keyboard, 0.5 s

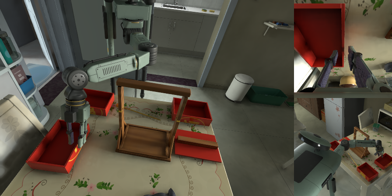R -227 514 336, -4 93 -37, 99 0 -10, 30. Base. Camera 1346, 6 63 77, 100 -9 0

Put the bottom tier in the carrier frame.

> d1 f29 x12
